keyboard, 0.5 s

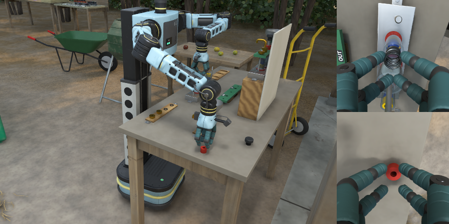R 163 594 903, 0 100 0, -47 0 -89, 15, tips 18 -16 131, 19 16 131, -19 16 131, -19 -15 131. L 195 505 1472, 1 100 0, -88 1 47, 18, tips 19 17 130, 19 -17 131, -19 -6 127, -19 8 127. Base. Camera 1481, 1 46 89, 100 -3 0

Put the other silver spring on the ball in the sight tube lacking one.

R> f18 w1 x15 thumb 0 7 0 index 0 -3 0 middle 0 -3 0 ring 0 5 0 L> f11 w1 x15
